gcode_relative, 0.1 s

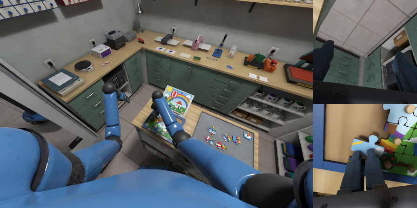R 558 41 71, -1 -1 -100, -100 3 1, 10. L 591 325 168, 35 -1 -94, 3 100 0, 94. Base. Camera 104 8 822, 59 6 -81, 9 -100 0

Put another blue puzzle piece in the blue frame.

T1 G91 G1 X1.8 Y4.0 Z-4.7 A0.0 B-0.1 C1.0 S0.3
